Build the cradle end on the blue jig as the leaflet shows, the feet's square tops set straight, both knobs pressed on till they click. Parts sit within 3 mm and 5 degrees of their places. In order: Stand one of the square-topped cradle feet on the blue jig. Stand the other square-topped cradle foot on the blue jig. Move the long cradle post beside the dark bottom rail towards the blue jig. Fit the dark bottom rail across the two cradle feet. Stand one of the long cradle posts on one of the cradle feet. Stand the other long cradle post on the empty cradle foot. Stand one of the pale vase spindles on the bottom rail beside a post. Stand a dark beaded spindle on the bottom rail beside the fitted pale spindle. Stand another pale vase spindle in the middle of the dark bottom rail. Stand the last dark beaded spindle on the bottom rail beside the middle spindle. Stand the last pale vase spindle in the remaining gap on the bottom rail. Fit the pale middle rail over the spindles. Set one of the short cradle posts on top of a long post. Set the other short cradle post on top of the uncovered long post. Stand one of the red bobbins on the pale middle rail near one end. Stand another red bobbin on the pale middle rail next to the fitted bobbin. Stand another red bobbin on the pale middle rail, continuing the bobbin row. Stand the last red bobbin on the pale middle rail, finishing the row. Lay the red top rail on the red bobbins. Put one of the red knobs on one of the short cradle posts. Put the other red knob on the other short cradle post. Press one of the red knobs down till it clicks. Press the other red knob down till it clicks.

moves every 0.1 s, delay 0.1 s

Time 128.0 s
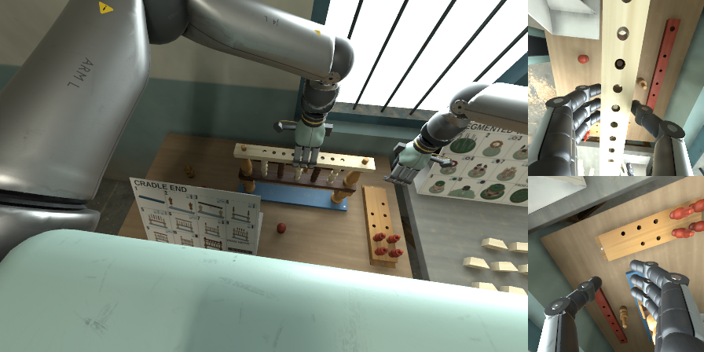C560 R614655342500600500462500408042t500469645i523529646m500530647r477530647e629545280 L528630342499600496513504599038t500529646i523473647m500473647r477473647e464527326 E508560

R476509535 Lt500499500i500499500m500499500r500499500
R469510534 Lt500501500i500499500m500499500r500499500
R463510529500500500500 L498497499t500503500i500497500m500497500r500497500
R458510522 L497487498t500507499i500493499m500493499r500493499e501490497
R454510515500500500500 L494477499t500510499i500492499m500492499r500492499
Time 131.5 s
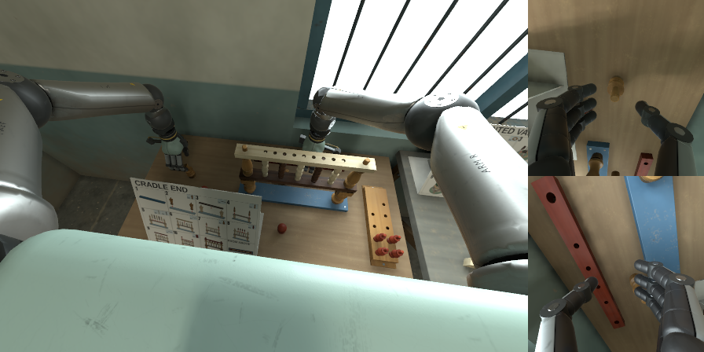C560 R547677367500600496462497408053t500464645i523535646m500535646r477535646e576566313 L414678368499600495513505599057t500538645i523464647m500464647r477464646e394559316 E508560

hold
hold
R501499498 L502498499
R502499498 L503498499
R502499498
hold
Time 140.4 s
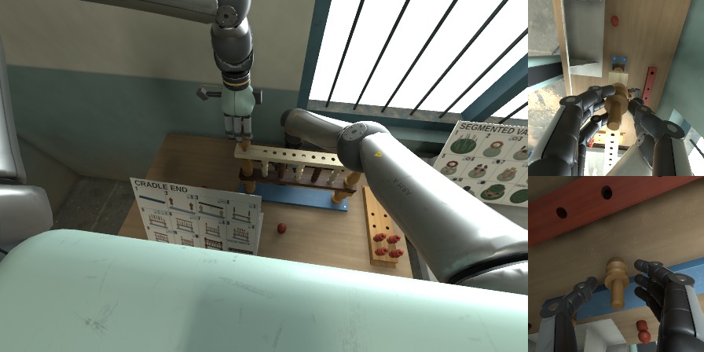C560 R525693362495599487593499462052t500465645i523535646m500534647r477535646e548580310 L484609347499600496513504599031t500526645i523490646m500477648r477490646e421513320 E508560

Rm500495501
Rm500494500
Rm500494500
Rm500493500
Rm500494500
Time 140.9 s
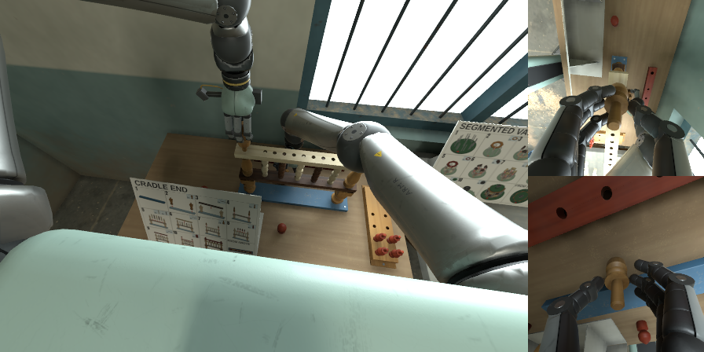C560 R525693362495599487593499462036t500473645i523535646m500527648r477535646e548580310 L484609347499600496513504599031t500526645i523490646m500477648r477490646e421513320 E508560

Rm500493499
Rt500501500m500492499
Rt500502500
Rt500503499
R501497497t500505499
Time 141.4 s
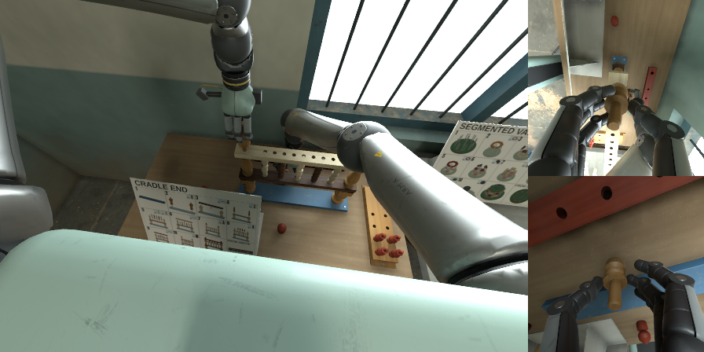C560 R525693362495599487593499462032t500472645i523535646m500522648r477535646e548580310 L484609347499600496513504599031t500526645i523490646m500477648r477490646e421513320 E508560

R502487497t500506498 L501502498499500500500
R504475499t500507498 L500505498498500500500
R510464503 L500507498498500501500
R516458505 L501507498
R522455507 L501507498499500500500
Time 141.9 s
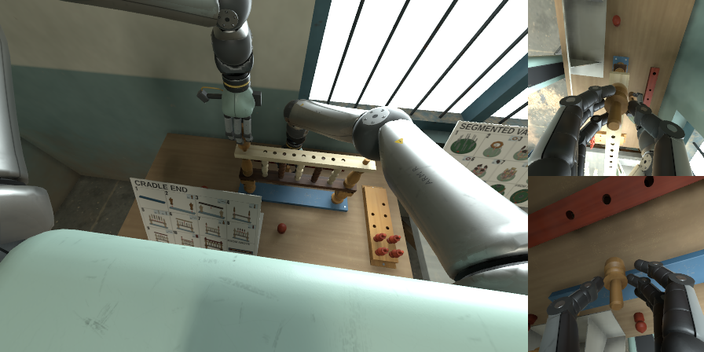C560 R526684363495599487593499462031t500474645i523535646m500523649r477535646e556572313 L483611347498600494513506599031t500526645i523490646m500477648r477490646e422514321 E508560

R525455506 L501508498
R526456504 L500510499
R527454502 L500510499
R527455497 L500506498
R527456494 L501501498
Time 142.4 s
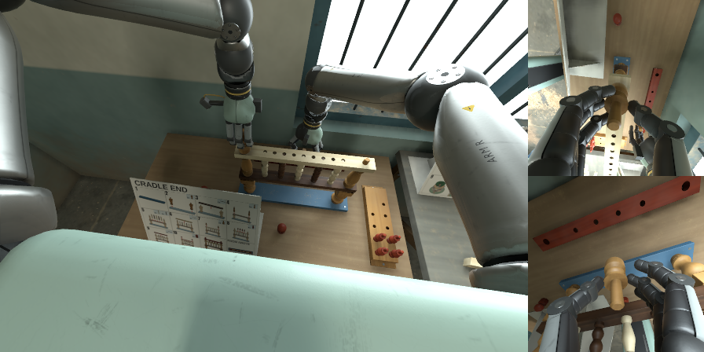C560 R539660366495599488592500462031t500474645i523535646m500523649r477535646e572554315 L483616347498600493513507599031t500526645i523490646m500477648r477490646e422517322 E508560

R526456490 Lt500501500i500506498r500506498
R524455486 Lt500502501r500507497
R522456484 Lt500502501i500507498
R520456482e523468486 Lt500500501i500506498r500507497
R519455479e521466484 Lt500496500i500506498r500506498
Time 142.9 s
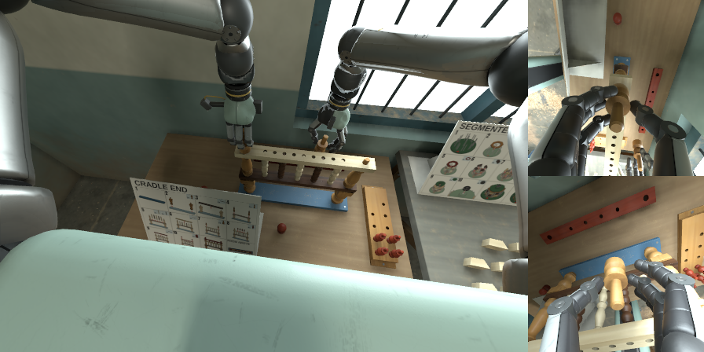C560 R552637361495599488592500462031t500474645i523535646m500523649r477535646e590538309 L483617347498600493513507599032t500529645i523494645m500479648r477495644e422517322 E508560

R518456478e518463481 Lt500493499i500506498
R518457476e518466479
R519459474e520471477
R523467469e522473473 Lt500494498i500498501r500496502
R528475466e525478470 Lt500493497i500496501r500494502
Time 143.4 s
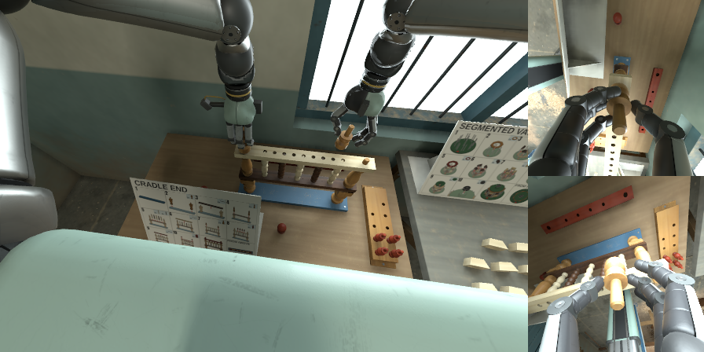C560 R563613350495599488592500462031t500474645i523535646m500523649r477535646e603519297 L484617347498600493513507599030t500529646i523498644m500481648r477498643e422517322 E508560

R529482469e524486472 Lt500492497i500494502r500493502
R526489475e520495478 Lt500492496i500495501
R518501485500501499500 Li500499500r500499500
R508510493 Lt500496499i500502499r500503499
R502509498
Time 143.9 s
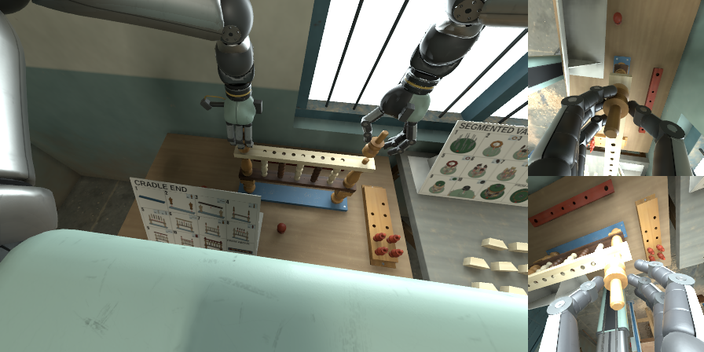C560 R576606336495599488592500461031t500474645i523535646m500523649r477535646e616512283 L483617347498600493513507599026t500523643i523492645m500479648r477491646e422517323 E508560

hold
hold
hold
hold
hold
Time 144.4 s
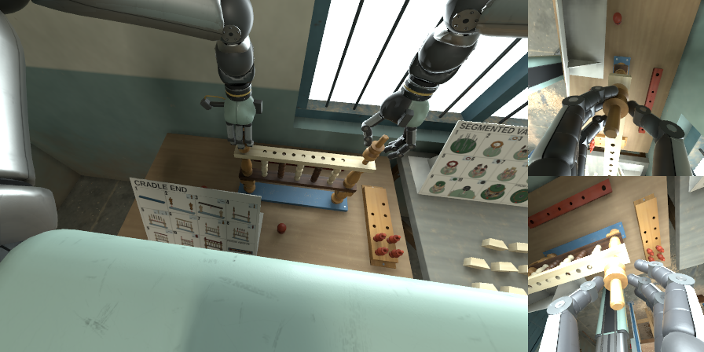C560 R577608336496599488592499461031t500474645i523535646m500523649r477535646e617514283 L483617347498600493513507599027t500523643i523494645m500479648r477494645e422517322 E508560

R498500499 L498500499
R497500500
hold
hold
hold
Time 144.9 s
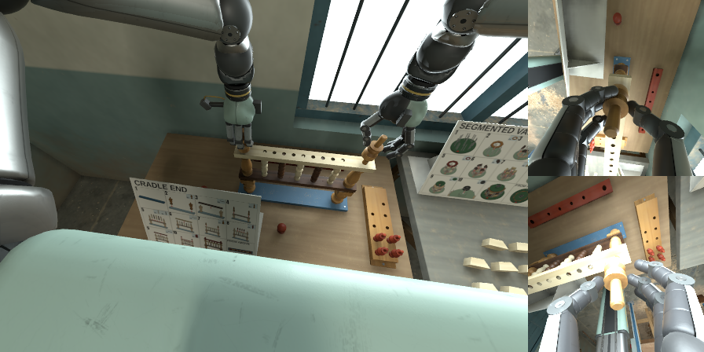C560 R576609336496599488592499461031t500474645i523535646m500523649r477535646e616514284 L483617347498600493513507599027t500523643i523494645m500479648r477494645e422517322 E508560

R500502498499500499500 L499501499500500499500
R500505498498500498500 L498503500499500498500
R499506498498500498500 L498504500498500497500
R499506499 L499503500498500497500
R499508498500500499500
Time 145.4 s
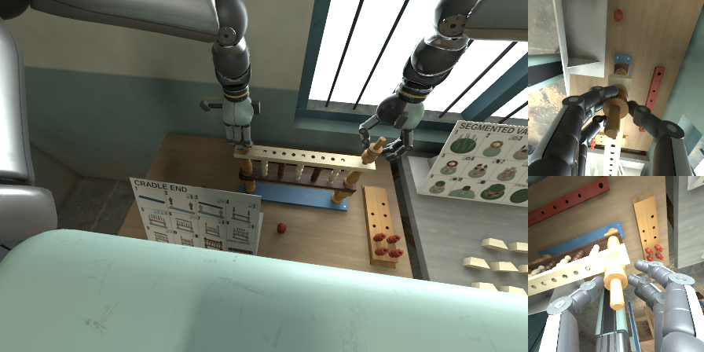C560 R577611336498599485592496461031t500474645i523535646m500523649r477535646e615514285 L483618347501600491513509599026t500523643i523494645m500479648r477494645e420519323 E508560

R499509498
R500510498
R500510499
R499506499 L499500499
hold
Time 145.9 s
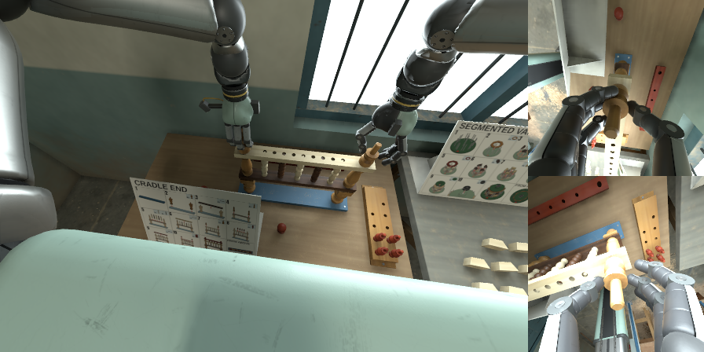C560 R577616335498599485592496461031t500474644i523535646m500523649r477535646e615517287 L483618347502600491513509599026t500523643i523494645m500479648r477494645e420519323 E508560

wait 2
Rt500499500m500496499 Lt500502501i500501500m500502500
R500499499t500499500m500499500 L500499499t500499500i500500501m500501500
Rm500501500 Lt500501500i500499500m500499500r500499500
Ri500501500r500501500 Lm500499500
R499499499t500499500i500502500m500501500r500502500 Lt500501500i500498500m500498500r500498500
Ri500503500m500502500r500503500 Lt500502500i500498500r500498500
Rt500494500i500506500m500505499r500506500 Lt500506500i500494500m500495499r500494500
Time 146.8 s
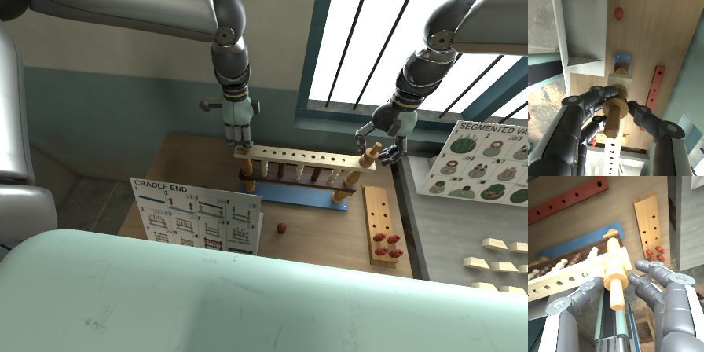C560 R577616335498599485592496461034t500473644i523536646m500525649r477536646e615517287 L483618347502600491513509599029t500524644i523493645m500477648r477493645e420519323 E508560

R499497499t500491500i500506500m500507498r500506500 Lt500510501i500486501m500493499r500486501
R499487499i500504500m500508498r500504500 Lt500513501i500479502m500491499r500479502
R499476498i500501500m500507499r500501500 Lt500514501i500478502m500490500r500478502
R498472494500504500500i500499500r500499500 Lt500512501i500482501m500491500r500482501
R496474489500508500500i500498500r500498500 Lt500507500
